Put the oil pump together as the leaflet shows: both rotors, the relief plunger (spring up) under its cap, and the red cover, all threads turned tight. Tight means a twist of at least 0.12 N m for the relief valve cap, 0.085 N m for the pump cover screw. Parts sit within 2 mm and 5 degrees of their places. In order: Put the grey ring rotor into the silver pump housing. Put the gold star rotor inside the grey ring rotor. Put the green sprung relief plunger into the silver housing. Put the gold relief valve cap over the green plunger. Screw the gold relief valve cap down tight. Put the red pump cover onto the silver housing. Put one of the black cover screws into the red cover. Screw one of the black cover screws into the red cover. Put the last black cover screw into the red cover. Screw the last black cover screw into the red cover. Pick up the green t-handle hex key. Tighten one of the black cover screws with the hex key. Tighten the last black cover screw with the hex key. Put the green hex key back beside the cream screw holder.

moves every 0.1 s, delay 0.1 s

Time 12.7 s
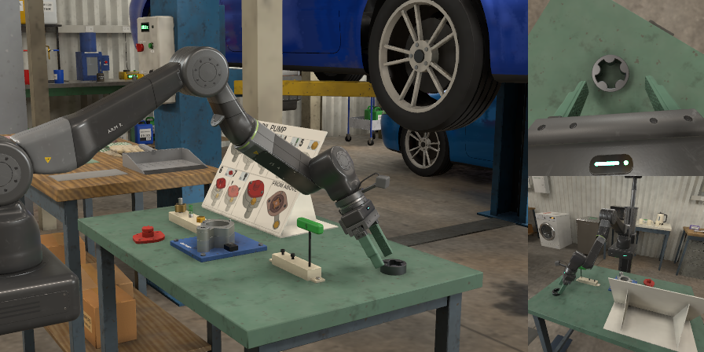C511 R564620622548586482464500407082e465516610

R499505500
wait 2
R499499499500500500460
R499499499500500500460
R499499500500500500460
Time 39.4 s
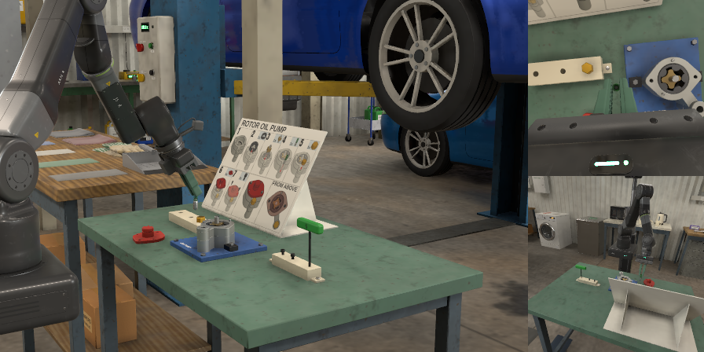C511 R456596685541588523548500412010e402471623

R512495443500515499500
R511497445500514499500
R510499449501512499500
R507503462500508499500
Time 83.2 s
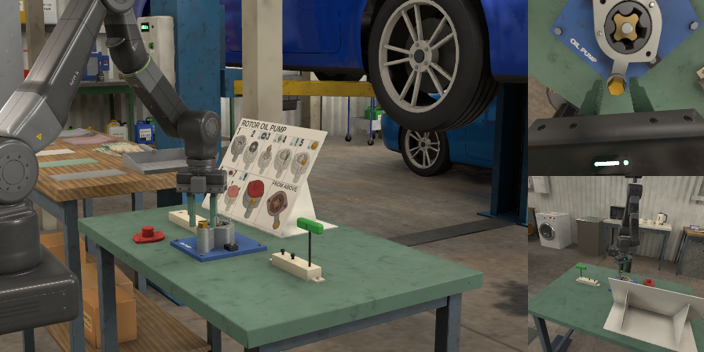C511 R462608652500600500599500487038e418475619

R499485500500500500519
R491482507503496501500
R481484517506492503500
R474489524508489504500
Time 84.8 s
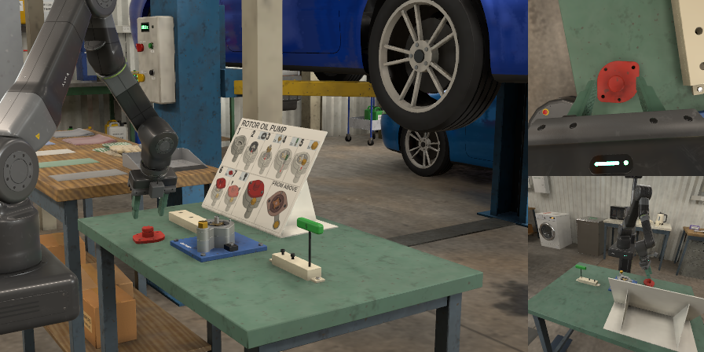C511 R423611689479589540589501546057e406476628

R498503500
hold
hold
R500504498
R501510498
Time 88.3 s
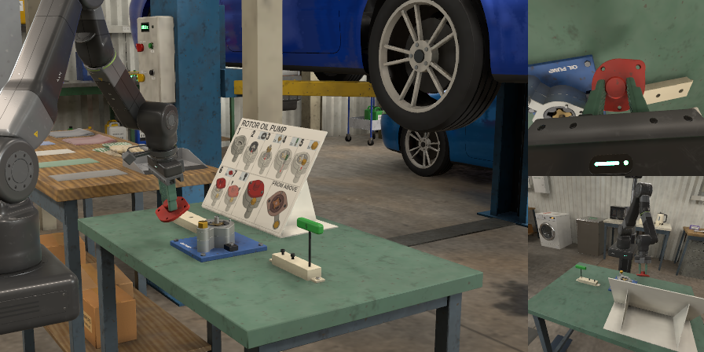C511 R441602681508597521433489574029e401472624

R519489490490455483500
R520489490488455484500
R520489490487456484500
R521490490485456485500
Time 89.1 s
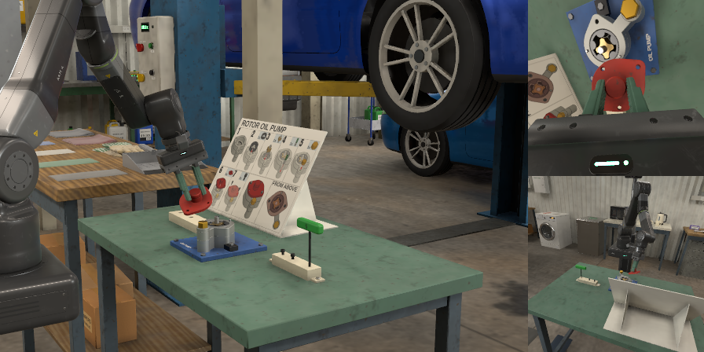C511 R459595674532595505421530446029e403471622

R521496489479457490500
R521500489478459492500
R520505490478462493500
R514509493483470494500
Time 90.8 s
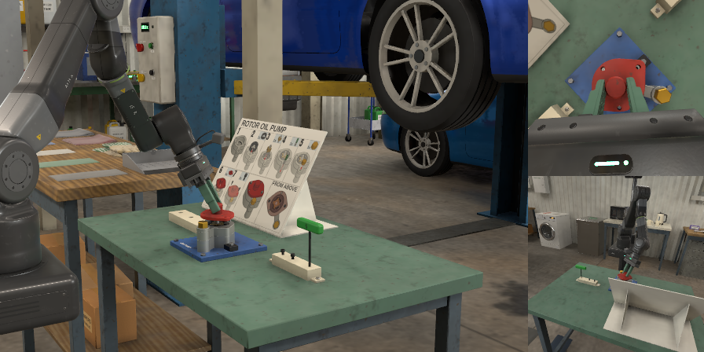C511 R470602669546589496489501401029e409478628

R499505498
R499505499
R500504499
R500504499
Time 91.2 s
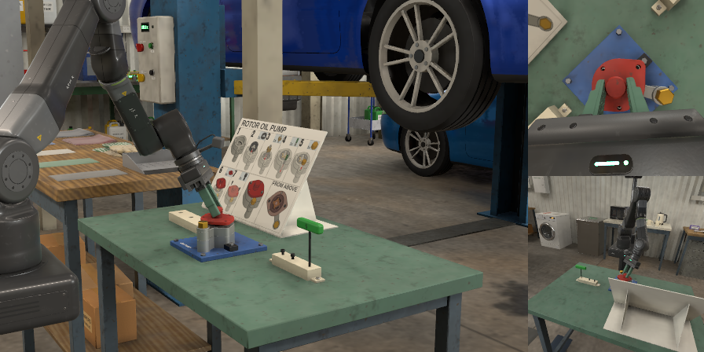C511 R470605669546589496489501401029e410479629

hold
R499500499
hold
hold
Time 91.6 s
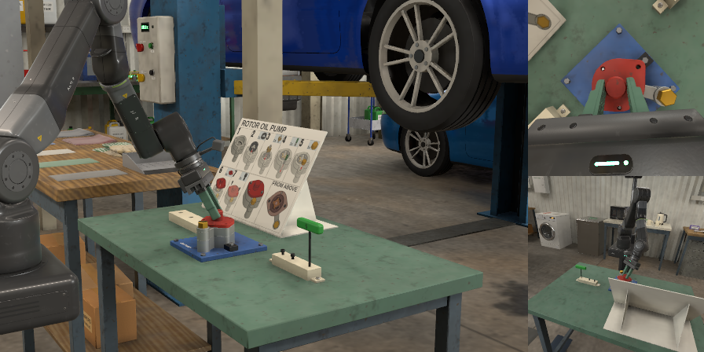C511 R470606669546589496489501401029e410480630

R500500499501500500515
hold
R500500499500500500500
hold
hold
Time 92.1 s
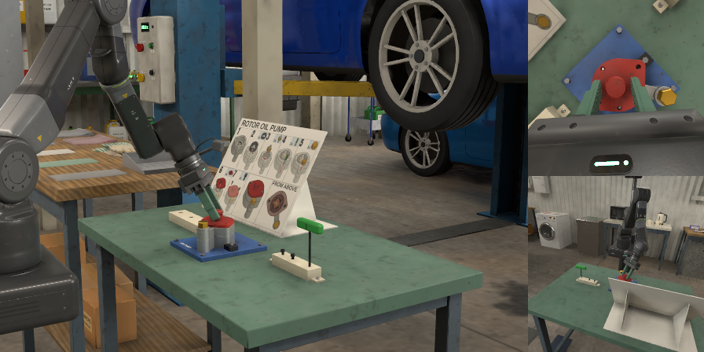C511 R470606669546589496489501401044e410480630

hold
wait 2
R500490499
R501481497500500500482
R507478492
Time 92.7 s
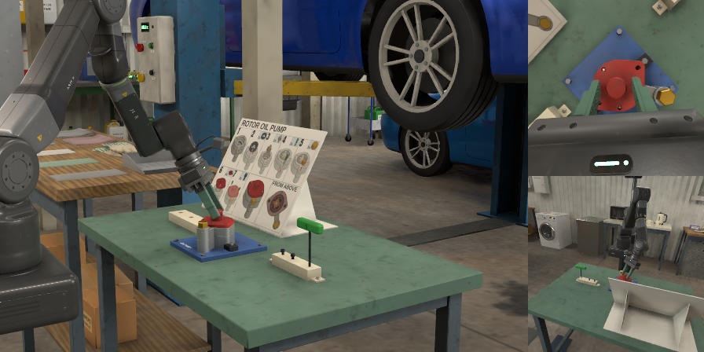C511 R470604669546589496490501401044e410479629

R516481484
R527490475500500499500
R535499467500499499500
R539506464500499499500
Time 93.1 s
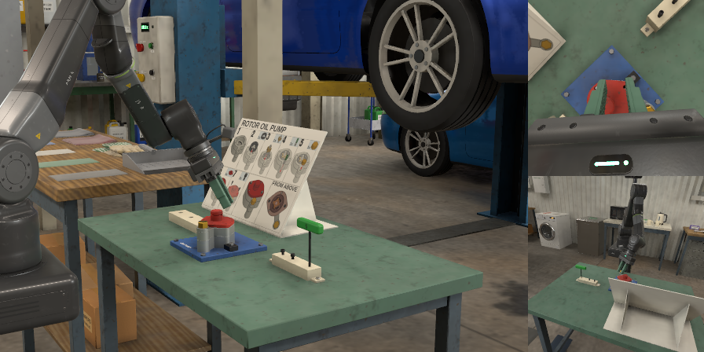C511 R481598659546589496490501400026e415475621

R540509463
R539513464500499499500
R537515465
R535517467499499499500
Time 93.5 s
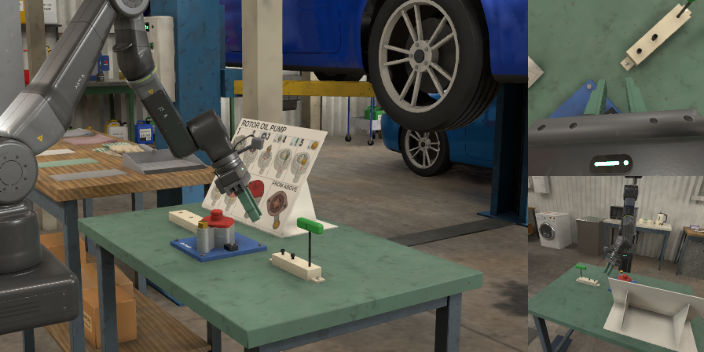C511 R498604644547588497491501400026e428478615

R532518471
R522516479500500499500
R512513487
R504507495
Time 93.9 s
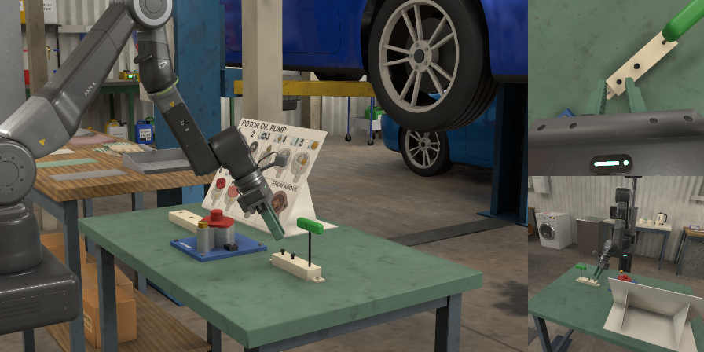C511 R508611635548588496492500400026e438483612

hold
hold
hold
R500505499
R500512499
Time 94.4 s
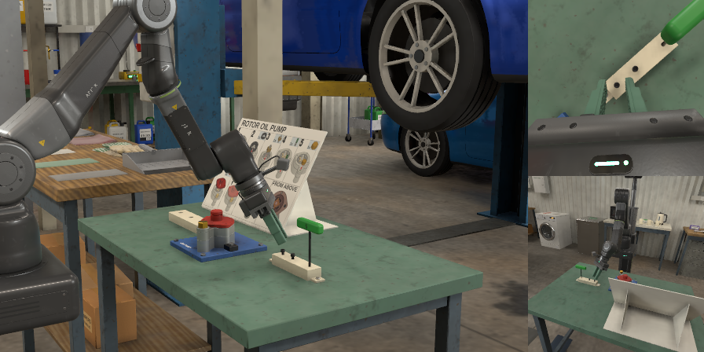C511 R509612635548588496492500400026e439484612

R500515499
R499513499
R499507499
hold
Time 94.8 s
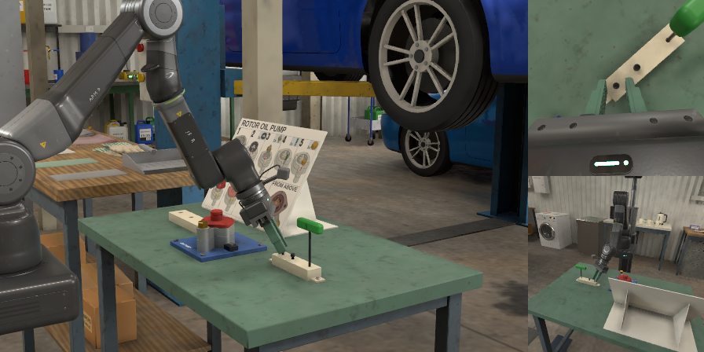C511 R509618635548588496492500400026e442488613

hold
R499499499500500500474
hold
hold
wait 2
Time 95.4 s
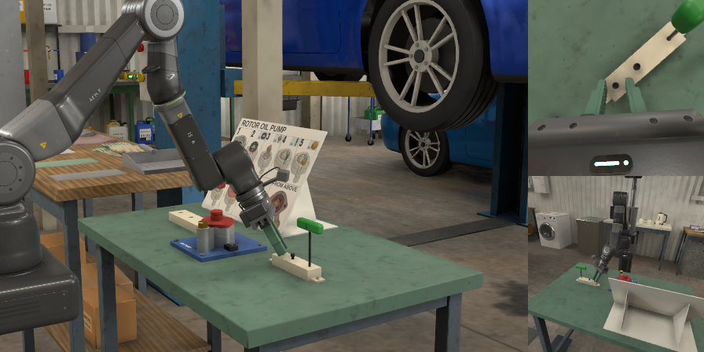C511 R509618634548588496492500400021e443488613

hold
hold
hold
R499491501
R496482503500499500500
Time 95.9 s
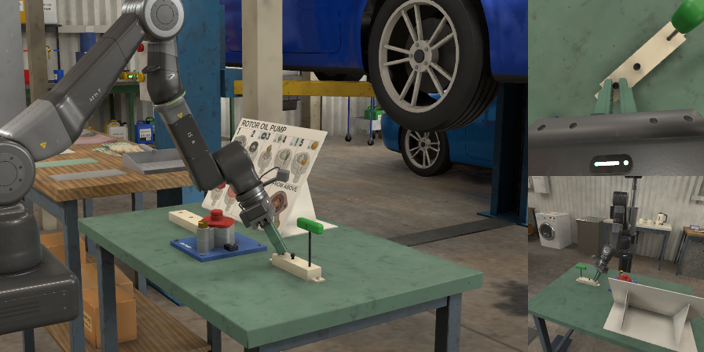C511 R509617635548588496492500400009e442487613

R486475512500496500500
R476473522500494500500
R469473529500492500500
R466474531500491501500
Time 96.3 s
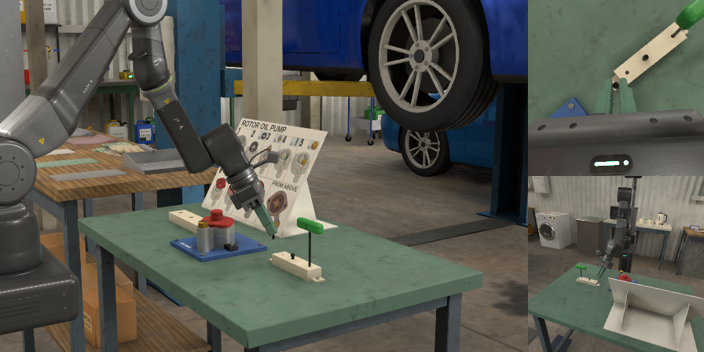C511 R502607641548588500499500400009e434481613

R464477532500490501500
R463479534500490501500
R463482534500490500500
R463484534500491500500
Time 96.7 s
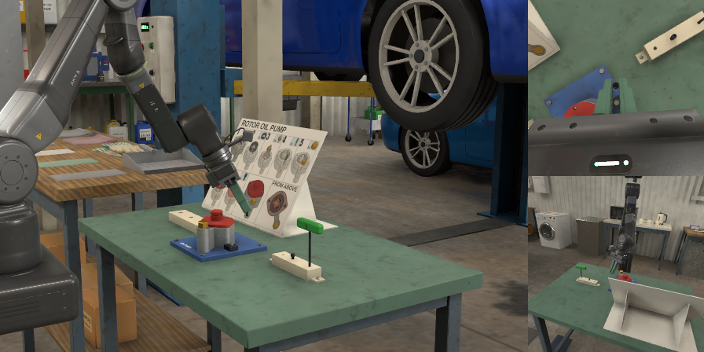C511 R484597658547588507515500401009e417472616

R462488535500491500500
R462493535500490500500
R466505532501491500500
R472515526501492500500
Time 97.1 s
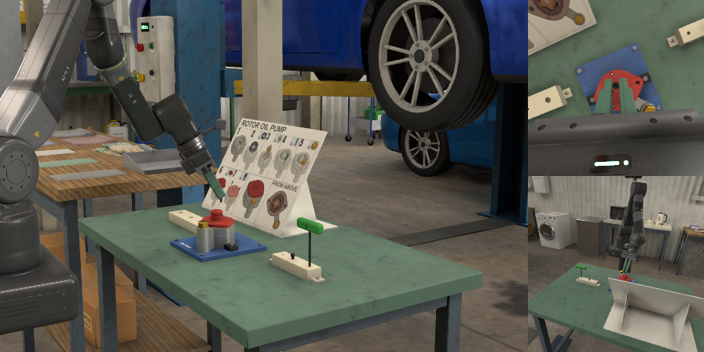C511 R470594671546588513527500404009e409471619

R483520515501495500500
R494517505
R499510499500499500500
R500502498500499500500
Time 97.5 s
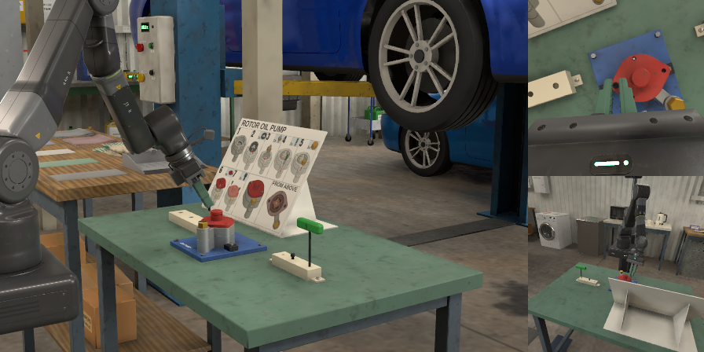C511 R464602677545588516533500406009e408475626

hold
hold
hold
hold
R499501499
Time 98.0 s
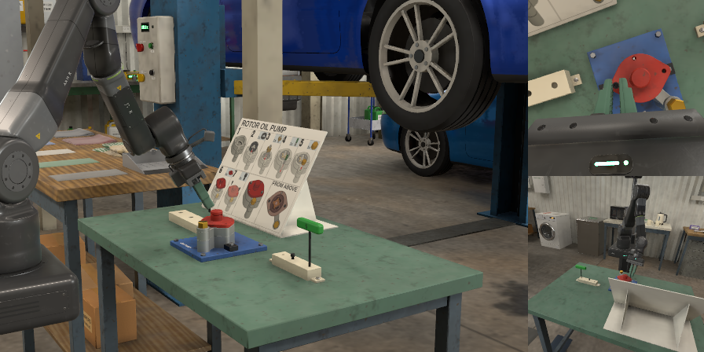C511 R464602677545588516534500406009e408475626

R499503499
R500504499
R500504499
R500504499
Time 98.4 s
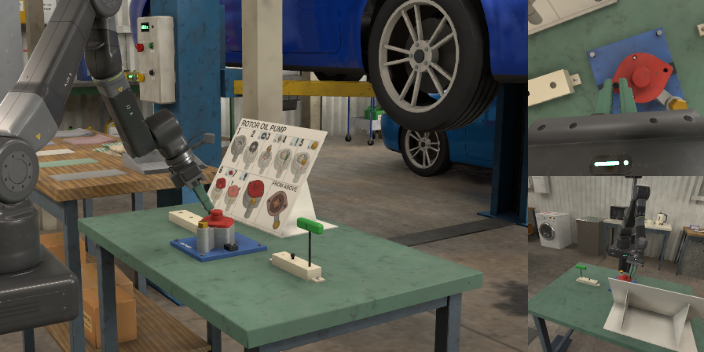C511 R464604677545588516534500406009e409476627

R499504499
R499505498
R500505498
R500505499
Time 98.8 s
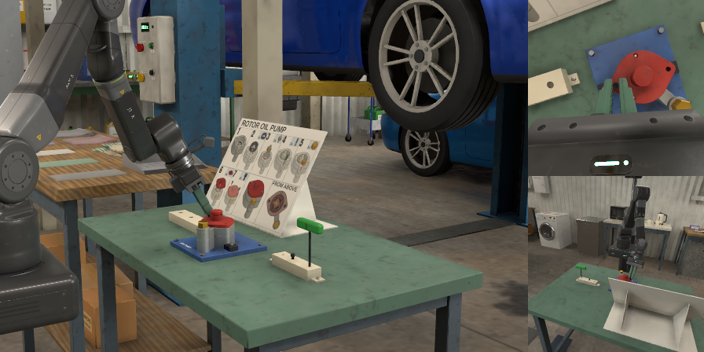C511 R464606677545588516534500406009e410478628

R500503499
hold
hold
R499500499500500500510
R499500499500500500507
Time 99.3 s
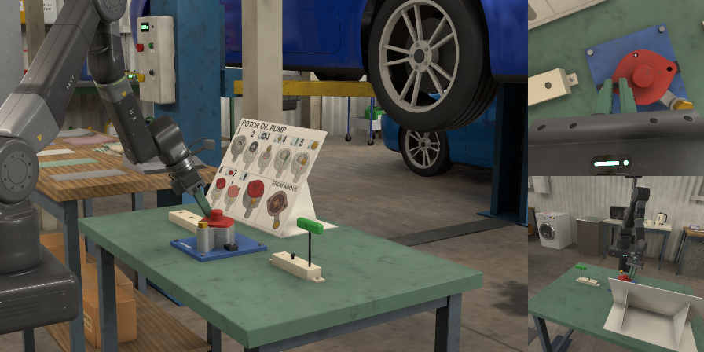C511 R464607677545588516533500406009e411478629

hold
hold
R501499499500500501500
R501499499498500506500
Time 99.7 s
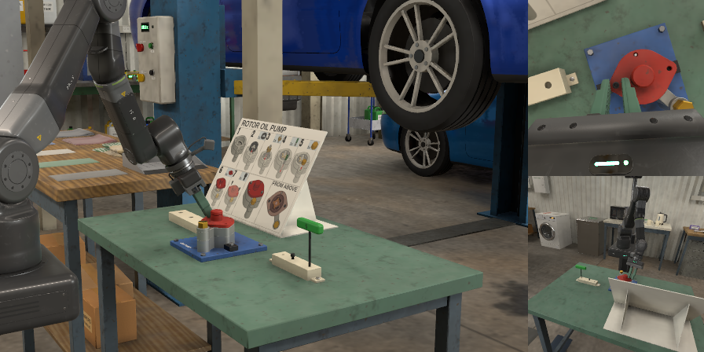C511 R464607677545588516534500406016e410478629

R501499498497501510500
R499500498496501512500
R498500499495500514500
R498500499494499516500
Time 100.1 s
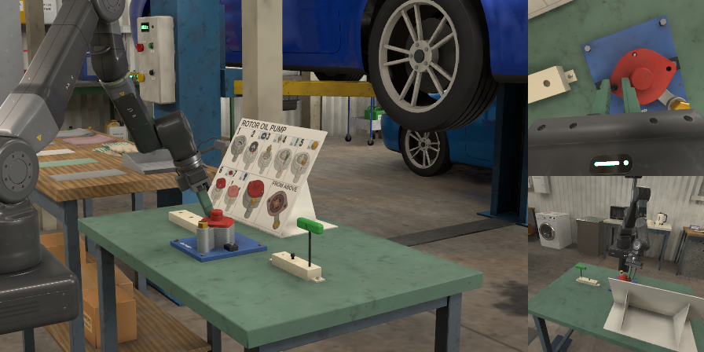C511 R465607677532594511533500405016e410478629

R498499499494500516500
R498499499494500516500
R498499499495500516500
R499499499496500513500
